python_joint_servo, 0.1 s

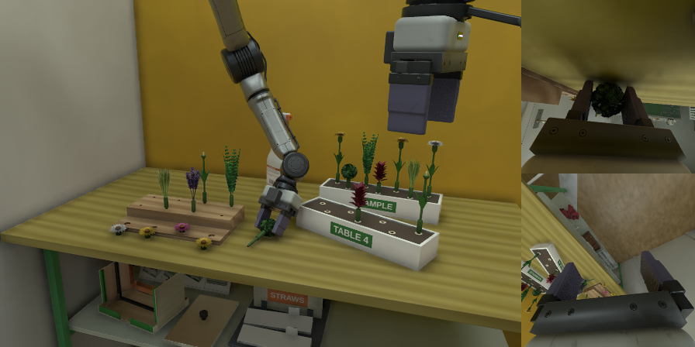R joints 76 -3 -99 50 -96 75 -125, 605 57 387, 0 0 -100, 0 -100 0, 94. L joints -15 36 -27 63 94 -48 55, 164 342 24, 0 -61 -79, 100 0 0, 46. Torso joints 722. Base. Camera 753 -421 454, -60 74 -28, 78 63 1
right.servo_j([1.327, -0.054, -1.720, 0.877, -1.676, 1.313, -2.178])
right.gripper.move(0.094)
left.servo_j([-0.270, 0.636, -0.473, 1.106, 1.637, -0.840, 0.952])
left.gripper.move(0.046)
torso.move(0.722)
base.move(0.000, 0.000, 0.000)

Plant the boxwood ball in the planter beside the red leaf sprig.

left.servo_j([-0.270, 0.637, -0.472, 1.105, 1.638, -0.842, 0.951])
left.gripper.move(0.042)
